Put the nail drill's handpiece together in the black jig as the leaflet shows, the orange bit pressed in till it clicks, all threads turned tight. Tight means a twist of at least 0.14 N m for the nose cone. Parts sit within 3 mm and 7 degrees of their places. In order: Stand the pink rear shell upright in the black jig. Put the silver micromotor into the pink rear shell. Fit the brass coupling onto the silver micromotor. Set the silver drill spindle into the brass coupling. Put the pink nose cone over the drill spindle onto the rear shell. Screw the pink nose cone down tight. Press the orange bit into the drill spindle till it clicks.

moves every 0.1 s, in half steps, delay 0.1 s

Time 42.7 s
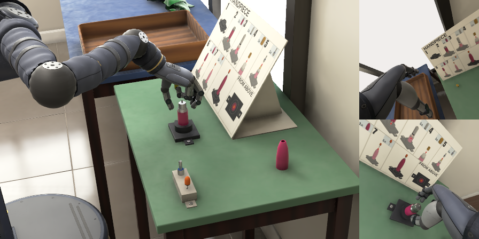C531 R492683581504600500599496511045t515517624i523577626m506577626r490541561l479539555e428627506 L469623668500600500408500460096t515512623i521394624m504394625r487393622l472396602e405591726

Rr500499503l500500503
hold
R500498500r500500502l500500501
R500496500
R500494500r500501501
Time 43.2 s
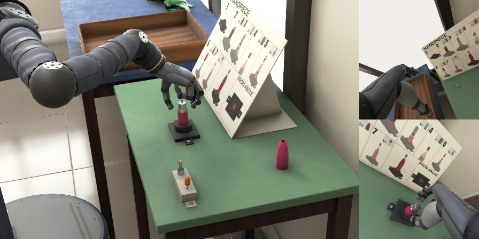C531 R492683581504600500599496511046t515516624i523577626m507577626r490539564l478539559e428627506 L469623668500600500408500460096t515512623i521394624m504394625r487393622l472396602e405591726

R500492500r500501501
R500478500
R498466508500496500500
R496468536500482500500
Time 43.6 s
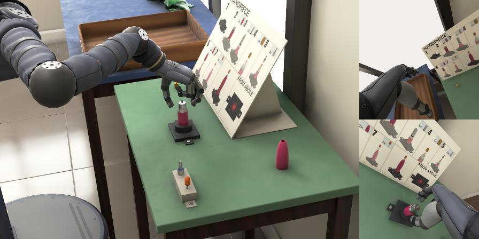C531 R492680581504600500599496511046t515516624i523577626m507577626r490540566l478539559e428627506 L469623668500600500408500460096t515512623i521394624m504394625r487393622l472396602e405591726

R495478566498468501500
R493492588499464503500
R494504599499462503500
R493512601500462500500
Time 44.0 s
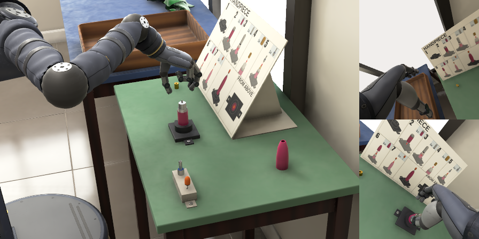C531 R491675593503600500595497530046t515516624i523577626m507577626r490540566l478539559e435631510 L469623668500600500408500460096t515512623i521394624m504394625r487393622l472396602e405591726

R490514600500462500500
R489518599500464500500e556530563
R491522598500464500500e552526563
R493524597501462502500
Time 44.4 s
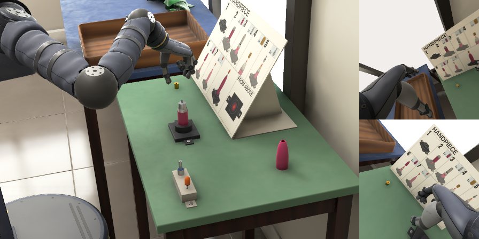C531 R489679615502600500583498556046t515516624i523577626m507577626r490540566l478539559e449638523 L469623668500600500408500460096t515512623i521394624m504394625r487393622l472396602e405591726

R492528595501462502500
R492532595500462500500
R493538588500464500500
R493540572501464502500
